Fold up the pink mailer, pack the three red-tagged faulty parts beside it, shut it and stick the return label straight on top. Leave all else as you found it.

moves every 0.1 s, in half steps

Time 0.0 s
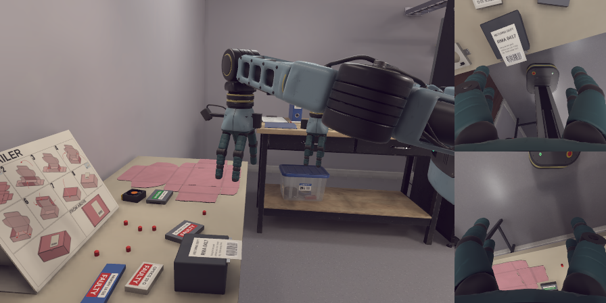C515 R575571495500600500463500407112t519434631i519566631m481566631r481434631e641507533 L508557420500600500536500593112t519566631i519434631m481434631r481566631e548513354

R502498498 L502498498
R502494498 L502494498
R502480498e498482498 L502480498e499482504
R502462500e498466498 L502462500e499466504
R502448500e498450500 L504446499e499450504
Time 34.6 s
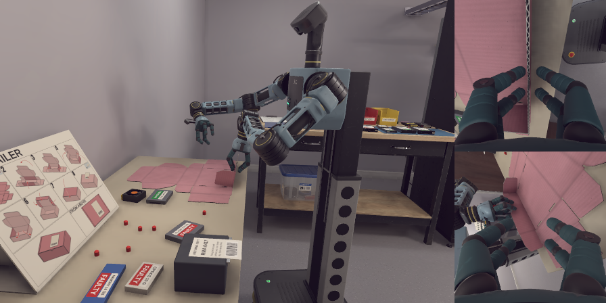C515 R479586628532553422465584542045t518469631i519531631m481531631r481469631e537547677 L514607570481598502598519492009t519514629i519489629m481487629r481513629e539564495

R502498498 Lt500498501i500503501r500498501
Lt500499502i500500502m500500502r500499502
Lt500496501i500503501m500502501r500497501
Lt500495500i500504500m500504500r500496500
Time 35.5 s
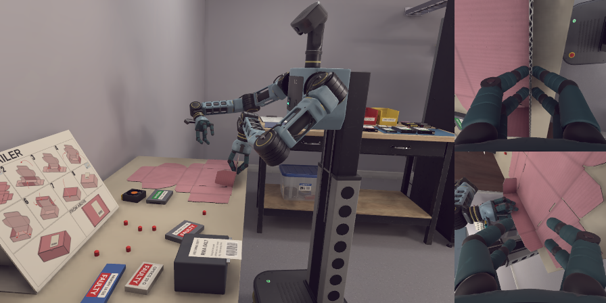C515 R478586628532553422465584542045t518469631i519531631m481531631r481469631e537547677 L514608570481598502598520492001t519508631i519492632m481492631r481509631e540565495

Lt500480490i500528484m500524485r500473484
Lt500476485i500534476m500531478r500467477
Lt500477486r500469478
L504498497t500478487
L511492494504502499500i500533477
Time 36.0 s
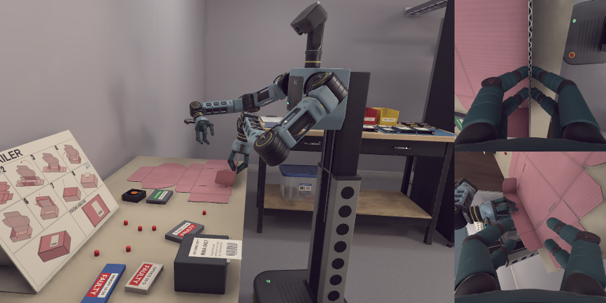C515 R478586628532553422465584542045t518469631i519531631m481531631r481469631e537547677 L514608570481598502598520492000t519506631i519493631m481493630r481506630e540565495

L520486488510504498500
L527482483514504499500
L533480480516506499500
L533480480516506499500
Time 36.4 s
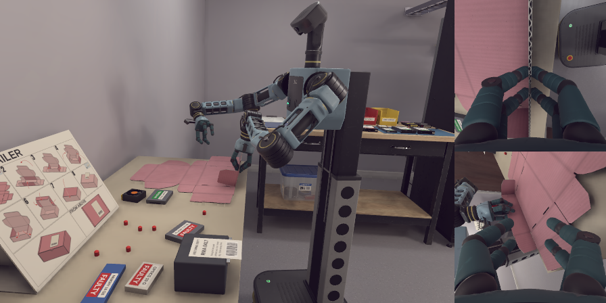C515 R478586628532553422465584542045t518469631i519531631m481531631r481469631e537547677 L518605568481598509598520491000t519506631i519493631m481493630r481506630e542565490

L533480482516506497500
L533480482516506497500
R502502500500504498500 L533480480516506497500
R496526509493518485500 L533482480516506497500
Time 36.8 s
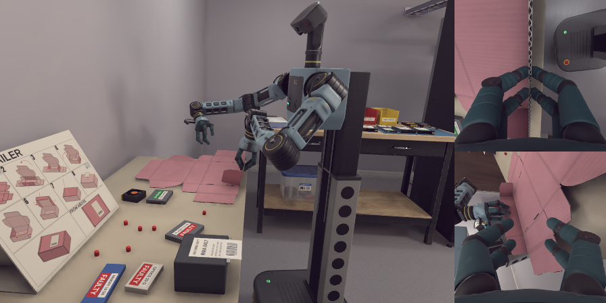C515 R478587628532553421466584542045t518469631i519531631m481531631r481469631e537547677 L523602566483597517597519489000t519506631i519493631m481493630r481506630e546564483

R491554518487536472500 L531482480514506497500
R486576525481552461500 L524488485512504498500
R486582525480556459500
R489562520486544470500 L508496497504502499500
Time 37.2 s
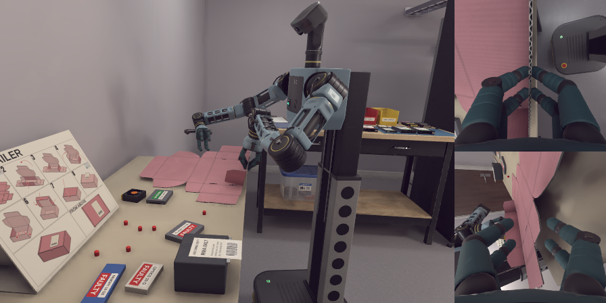C515 R476596631522541411490591539045t518469631i519531631m481531631r481469631e538552674 L526601564484596523597519488000t519506631i519493631m481493630r481506630e549564478

R496538511 L504498499
hold
hold
hold
R502498498500500500500
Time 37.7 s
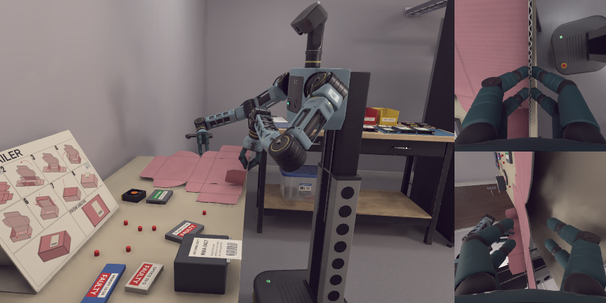C515 R475601633515537408501593537045t518469631i519531631m481531631r481469631e538554673 L526600564484596523597519487000t519506631i519493631m481493630r481506630e549564478

L502500498502500500500
hold
hold
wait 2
R504496497 L504498497
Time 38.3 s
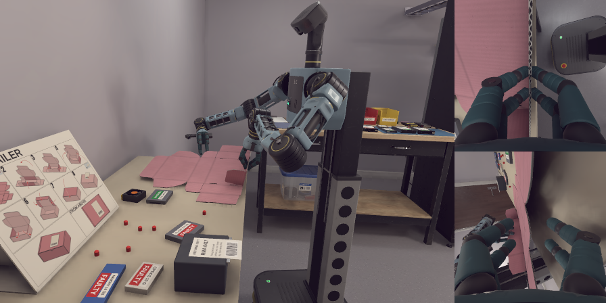C515 R475600633515536408501593537045t518469631i519531631m481531631r481469631e538554673 L526600564484596523597519487000t519506631i519493631m481493630r481506630e549564477

R503496495
hold
hold
hold
hold
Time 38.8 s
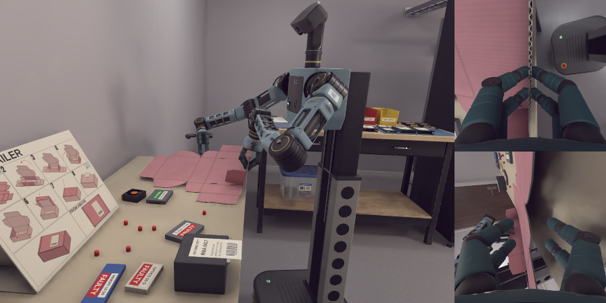C515 R475600632515536408501593537045t518469631i519531631m481531631r481469631e538554673 L526600563484596523597519487000t519506631i519493631m481493630r481506630e549564477

R508508466500500498500
R512516435497500496500
R517524405495502495500 L504500497
R518526397495502495500t500504500i500496500m500496500r500504500
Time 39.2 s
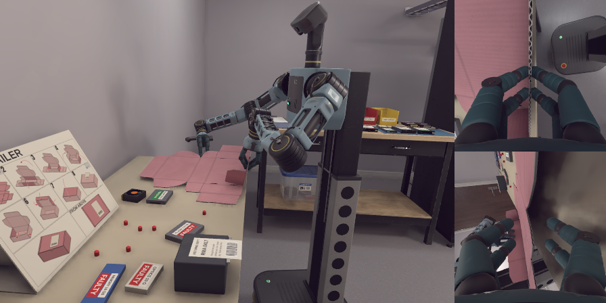C515 R476603623515535407503593536045t518470631i519531631m481531631r481469631e540556672 L526600563484596523597519487000t519506631i519493631m481493630r481506630e550564477

R516522408t500505500i500492499m500492499r500509499
R514518420497502496500i500496500m500496500r500504500e502516487 Li500534476m500531478r500470480
R511512437t500504500i500496500m500496500r500505500
R511508447t500510501i500491501m500491501r500504501
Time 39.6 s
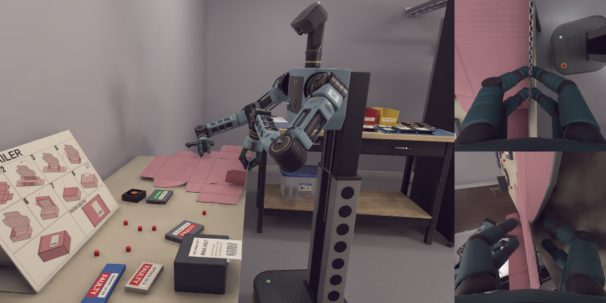C515 R478606611515533407505594534033t518475631i519525631m481525631r481475631e541559670 L526600563484596523597519487000t519506631i519493631m481493630r481506630e550564477

R508504466500500500500t500504500
R507500480t500505500i500496500m500496500r500505500
Rt500503500i500497500m500497500r500505500
Rt500503499i500496498m500495498r500505498
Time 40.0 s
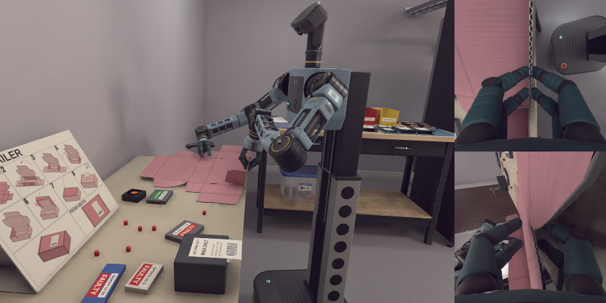C515 R479606607516533407505594534020t518482631i519518631m481518631r481481631e541560670 L526600563484596523597519487000t519506631i519493631m481493630r481506630e550564477

Rt500507497i500488496m500488496r500510496
Rt500502499i500497499m500497499r500504499
Rt500508498i500489496m500489496r500512496
Rt500501502i500500502m500500502r500500502
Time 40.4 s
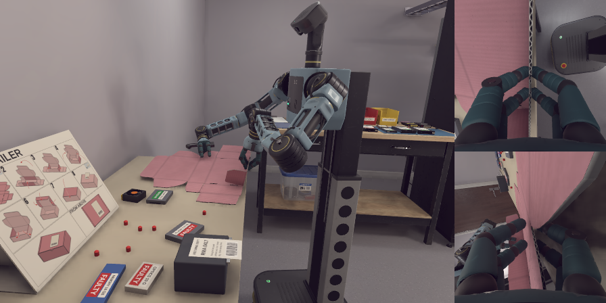C515 R479606607516533407505594534008t518487629i519511629m481511629r481488629e541560670 L526600563484596523597519487000t519506631i519493631m481493630r481506630e550564477

Rr500500502
Rt500499501i500501501m500501501r500499501
Rt500509496i500487494m500487494r500514494
Rt500513494i500482491m500481491r500519491
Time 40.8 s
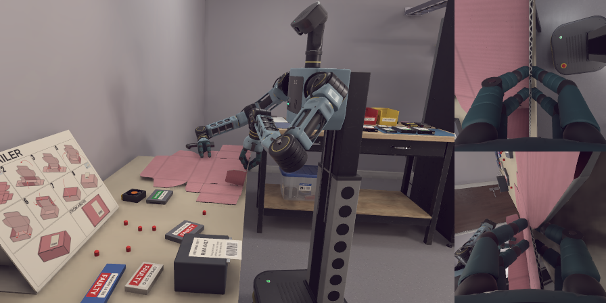C515 R479606607516533407505594534000t518491629i519506628m481507629r481492629e541560670 L526600563484596523597519487000t519506631i519493631m481493630r481506630e550564477

Rt500500501i500500502m500504502r500498502
Rt500503499i500495498m500494497r500505498
Rt500511495i500483491m500481490r500518491
R502498498501500504500t500519489i500473481m500471480r500528481
R502498498502496520500i500474483m500473482r500527483 L502504502498500500500
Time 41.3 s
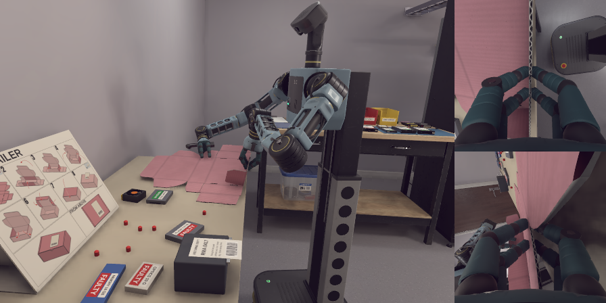C515 R479606607516533407505594534000t518492629i519505629m481506629r481493629e541560670 L526600563484596523597519487000t519506631i519493631m481493630r481506630e550564477

R504498497501494540500r500526483 L502508502494500501500
R506498497502492557500t500516491 L503512504492500501500
R508498497502490565500 L503512504491498504500
R509496496502490569500i500474482 L503514504491498504500
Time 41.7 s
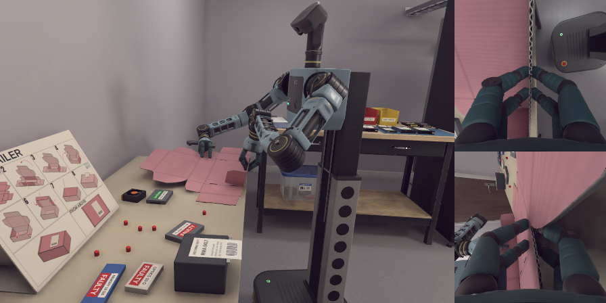C515 R479606607511537408481592535000t518493628i519506629m481505628r481493629e544560672 L526602564484597520597519487000t519506631i519493631m481493630r481506630e549564479

R511498496501490569500 L503514504491498504500
R509498496501492571500 L497514507492498501500
R506500497501490571500t500514492i500472480m500476484 L494512509492498501500
R498502498501490571500 L486512511492496501500
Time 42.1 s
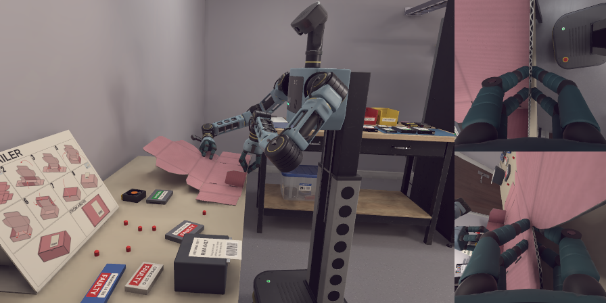C515 R480606607501540408448578534000t518494628i519507629m481504628r481491629e550561676 L526605565482597514597520486000t519506631i519494631m481493630r481506630e547565483

R494504499501490571500 L482512513492496503500
R492506499501490569500 L480512512494494503500
R492508499501490571500 L480512512494494503500
R494508499501492571500e522514498 L480512514494494503500
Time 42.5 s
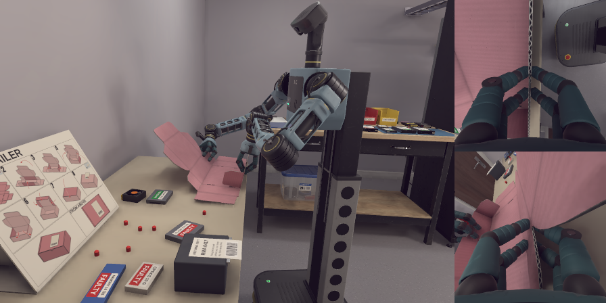C515 R478607607492539408422554530000t518494628i519507629m481504628r481491629e554563676 L523607567481598509597520488000t519506631i519494631m481493630r481506630e545566487

R496508501503492571500 L480510512494494503500
R496506501507492570500t500513493r500528482 L478508512496494503500
R496504499513492569500 L476504513498494502500
R496502499519490568500 L474504511500494502500
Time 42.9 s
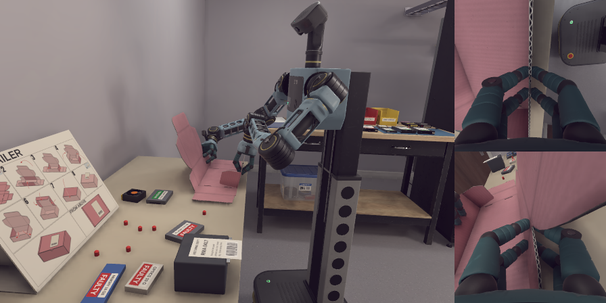C515 R477608607482537409406522528000t518494628i519507629m481504628r481492629e557565676 L519608569479598505597521490000t519506631i519494631m481493630r481506630e543566492

R496500499520490563500 L474504511500494500500t500479488e486494515
R496502499515492548500 L479504508
R498504500509496529500
Rt500513494i500472481r500530480
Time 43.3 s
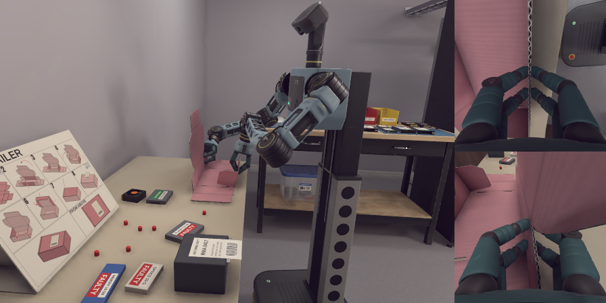C515 R476608607475537411403493524000t518494628i519507629m481504629r481491629e560566676 L516608570479598504598521493000t519506631i519494631m481494630r481506630e541566494

R500504498r500529481 L498504498
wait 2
Lt500489495i500519490m500517491r500484492
Lt500501500i500501500m500499500r500499500
Lt500502500i500498500m500498500r500502500
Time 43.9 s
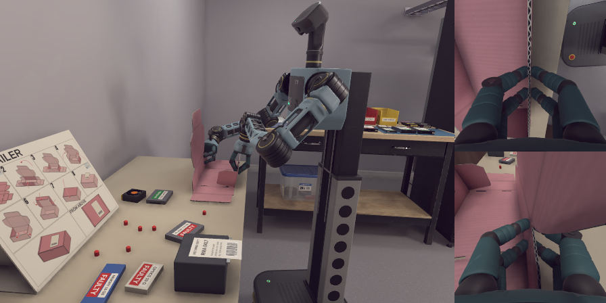C515 R476608607474537411403491524000t519494628i519507629m481504629r481491629e561566676 L516608570479598504597521493000t519507631i519493631m481493630r481507631e541565494

Lt500504500i500496500m500496500r500504500
Lt500510500i500490499m500490500r500510500
Lt500521499i500478499m500478500r500522499
Lt500517500i500483500m500484501r500518500
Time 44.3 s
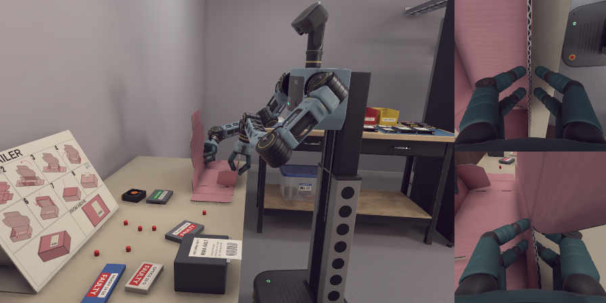C515 R476608607474537411403491524000t519494628i519507629m481504629r481491629e561566676 L516609570479598504598521493012t519514631i519486631m481486631r481513631e541566494

Lt500510500m500490500r500511500
Rt500512494i500472480r500529480 Li500497500
hold
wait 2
L502476498t500502500i500498500m500498500r500502500
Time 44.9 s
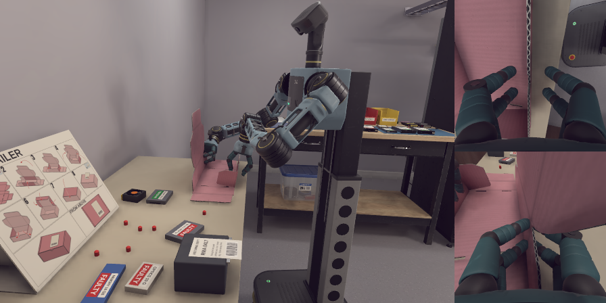C515 R476608607474537411403491524000t519494628i519507628m481504629r481491629e561566676 L516609570479598504597521493039t519528631i519473631m481473631r481528631e541566494

L500436498
L486408490503506504500t500501500i500499500m500499500r500501500
L461402477505518507500t500499500
Rt500511495i500471480r500530479 L437418459510532512500t500498500i500504500m500503500r500497500
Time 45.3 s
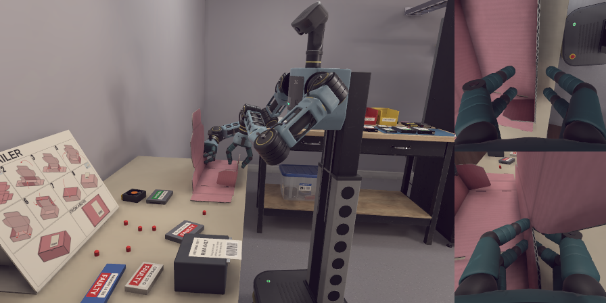C515 R476608607474537411403491524000t519494628i519507628m481504629r481491629e561566676 L515600570479598505597522492042t519529631i519471631m481471631r481529631e539563493

L418436442515548517500t500493498i500512497m500511498r500489498
L422458429521558525500t500495500i500505500m500505500r500495500
L436478420526566530500t500496499i500505499m500504499r500495499
L451498411527568534500t500491498i500512497m500512497r500488497
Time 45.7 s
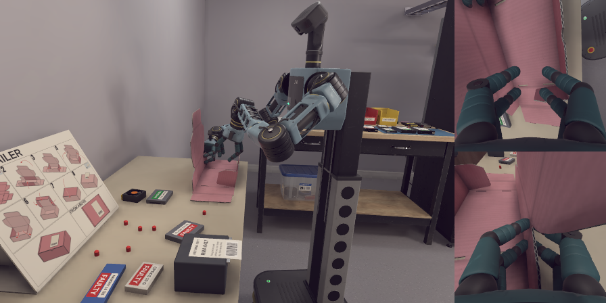C515 R476608607474537411403491524000t519494628i519507628m481504629r481491629e561566676 L502590560472593523588535467029t519524630i519478630m481478630r481522630e542556478

L453514401527568534500t500499500i500502500m500502500r500498500
L444522392525562534500t500494499i500510498m500510498r500490498
L427524391520554531500t500500502i500497502m500497502r500503502
L411524394517548527500t500498502i500498502m500499502r500501502
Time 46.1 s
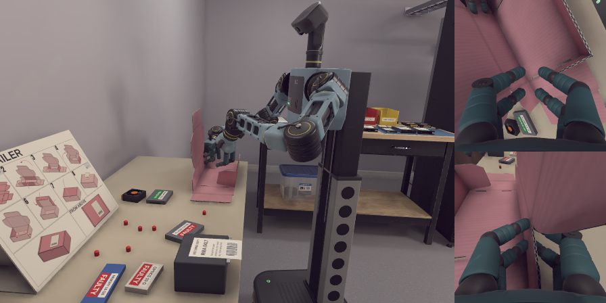C515 R476608607474537411403491524000t519494628i519507628m481504629r481491629e561566676 L494592545469583545565554446016t519518630i519486629m481485629r481515629e557549459

L400522400515542526500t500499500i500503500m500502500r500497500
Rt499511495i501471479m501477484r501531478 L392524408514540522500t500497500i500500501m500501501r500499501
L385524417514540522500t500495498i500507498m500506498r500494498
L384534434516546519500t500497501i500501501m500502501r500499501
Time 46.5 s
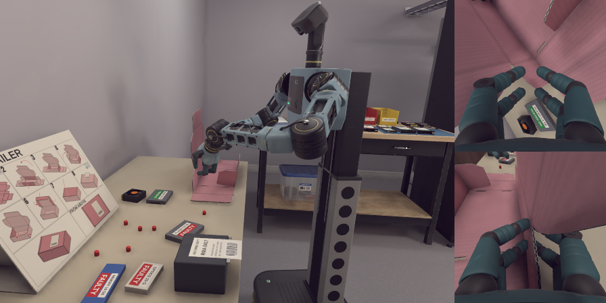C515 R476608607474537411403491524000t518494628i519507628m481504629r481491629e561566676 L477596531471576559545565439013t519515630i519486630m481485630r481514630e558548458

Ri501472480m501477484 L384546456518552521500t500497499i500506498m500506498r500494498
L402562496520560521500t500492497i500514495m500514495r500486495
L432576541522564520500t500499500i500501500m500501500r500499500
L483570562519554515500t500494498i500509497m500508497r500491497
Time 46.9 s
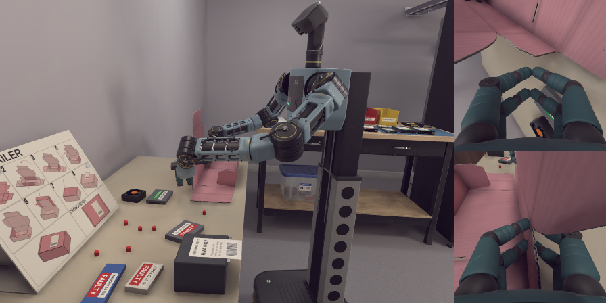C515 R476608607474537411403491524000t518494628i519507628m481504629r481491629e561566676 L461604527483566573519575437000t519510629i519495628m481493628r481507628e544554473

L536550554512536510500t500501502i500494503m500496503r500504503
L576526535t500499499i500503499m500503499r500496499
L593512521t500502502i500494503m500496502r500504502e566518441
Rt500510496i501471479m501477484r501531478 L596506527
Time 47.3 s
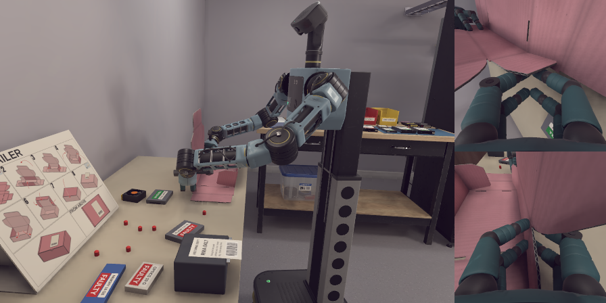C515 R476608607474537411403491524000t518494628i519507628m481505629r481492629e561566676 L468610534492562578506579439000t519510629i519494629m481492629r481507629e545558475

Rm501476484r501531477 L588506545i500494503
L575508565
L558510581i500496501
L541510588
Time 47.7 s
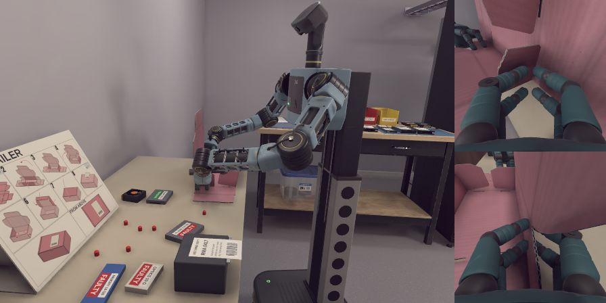C515 R476608607474537411403491524000t518493629i519506628m481505629r481492629e561566676 L480612542492562578506579438006t519511631i519490631m481489631r481510631e553560470

L523508589
L507502582i500499500
L493500570i500501500m500494503
L486498547m500494503
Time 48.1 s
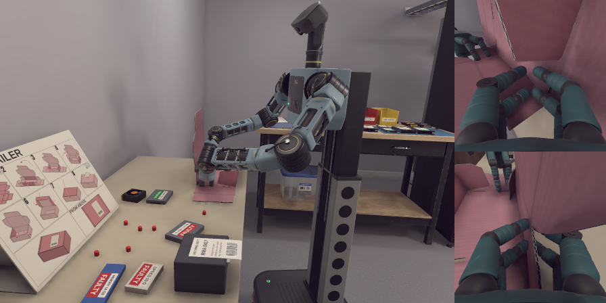C515 R476608607474537411403491524000t518493629i519507628m481505629r481492629e561566676 L483613555493562578506579439008t519511631i519487632m481492630r481510631e551563474

Lm500494503
hold
hold
L505498481
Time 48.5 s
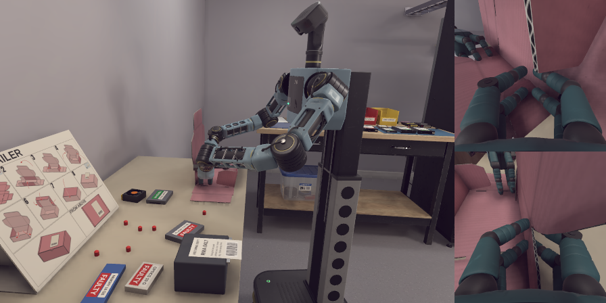C515 R476608607474537411403491524000t518493629i519507628m481505629r481492629e561566676 L481613558493562578506579439007t519511631i519488632m481489632r481510631e550563476

L510492443e518484466
L513484406m500497501e529476448
L510474380m500498500r500501500e535468439
L516466375502498500500t500505500i500495499m500494499r500506500e545466435
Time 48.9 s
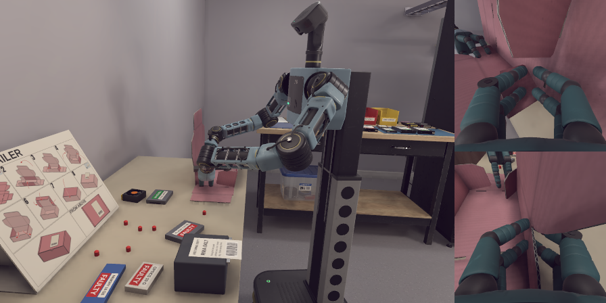C515 R476608607474537411403491524000t518493629i519506628m481505629r481492629e561566676 L482611547492562578506579439007t519511631i519488632m481486633r481511631e553560470

Ri501471480m501476483r501531477 L530460376504494501500m500495499
L545456382508490501500t500509500i500491500m500493499r500510500
L554454384511486502500m500496499r500507500
L558454386511486502500t500510500i500490500m500493499r500510500
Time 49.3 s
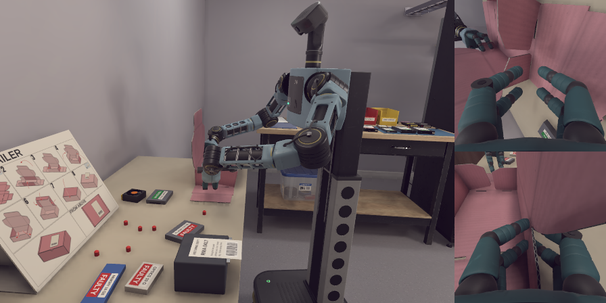C515 R476608607474537411403491524000t518493629i519506628m481505629r481492629e561566676 L488604528488559580508581441023t519519631i519481631m481479631r481519631e564554458

L559454388510484500500t500507500i500493500m500494500
L561454387510486500500t500509500i500490500m500491500r500510500
L561454387510486500500m500493500
Rt499510496i501471480m501476483r501532476 L550460407508488501500
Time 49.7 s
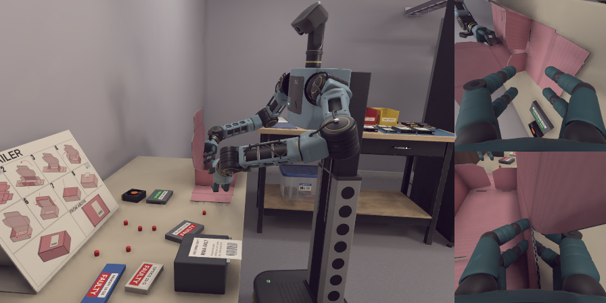C515 R476608607474537411403491524000t518493629i519506628m481505629r481492629e561566676 L496597510481555581513583446042t519529631i519471631m481471631r481529631e578543449

L533474439t500502500
hold
hold
L502498498
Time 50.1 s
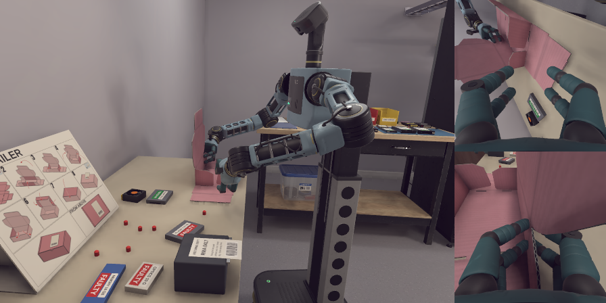C515 R476608607474537411403491524000t518493629i519506628m481505629r481492629e561566676 L500594503478553582514585449046t519531631i519469631m481469631r481531631e583536446

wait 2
Lt500502501i500498501m500498501r500502501
Lt500510502i500489502m500490502r500511502
Lt500521502i500477502m500477502r500523502
Ri501471480m501475483r501532476 Lt500528500i500470500m500473501r500526501
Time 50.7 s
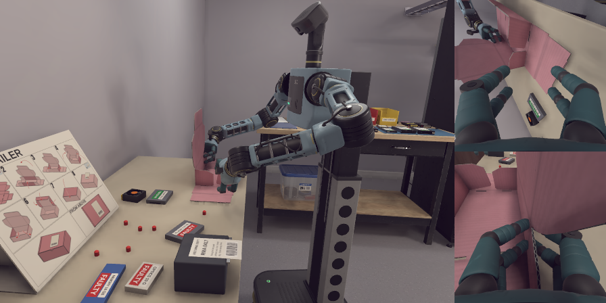C515 R476608607474537411403491524000t518493629i519506628m481505629r481492629e561566676 L500594503478553582514585449066t519541633i519460633m481460633r481540633e583536446

Lt500525498i500474498m500474498r500526498
Li500484497
Lr500509498
hold
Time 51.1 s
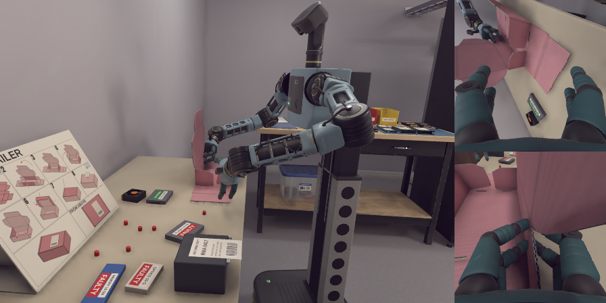C515 R476608607474537411403491524000t518493629i519506628m481505629r481492629e561566676 L500594503478553582514585449112t519566632i519435631m481435632r481565632e583536446

hold
R502498502498500498500 L501506504t500495500i500505500m500504500r500496500
R501492506493500497500 L499514508t500489500i500511500m500510500r500490500
R499486508489498496500 L498520511t500495502i500509503m500509503r500491503
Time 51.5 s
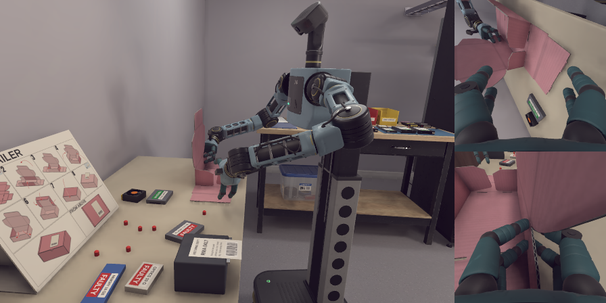C515 R476607607475535410403493524000t518493629i519506628m481505629r481492629e561566676 L500595503478553582514585449101t519558632i519441632m481441632r481559632e582537446

R500480510485498497500 L498522513t500499499i500503499m500502499r500498499
R500480510485498497500 L501522514t500493499i500506499m500506499r500494499e495514505
R500478510483500497500 L501522514t500494500i500509501m500508501r500492501e493514505
R500480510483500497500t500511495i501473480m501475482r501530477 L501522514t500499499i500502499m500501499r500499499e493512505
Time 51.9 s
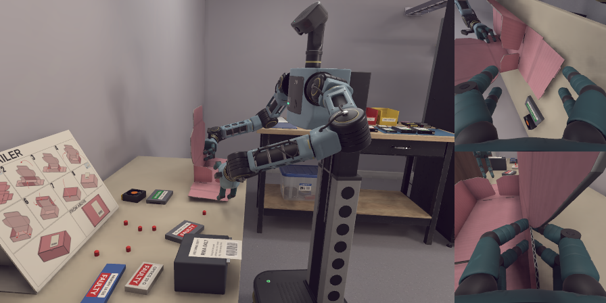C515 R476604609476528407403497524000t518492630i519505628m481505629r481492628e561567675 L500599505478553582514585449089t519553632i519448632m481447632r481553632e582539447

R500480510483500497500 L498522513t500491499i500510498m500509499r500491499
R500480510483500497500 L498522513
R502480510484500499500 L498522513500498500500t500489496i500511492m500510497r500490497
R501484508486500499500 L499522516t500487486i500515485m500512488r500489488
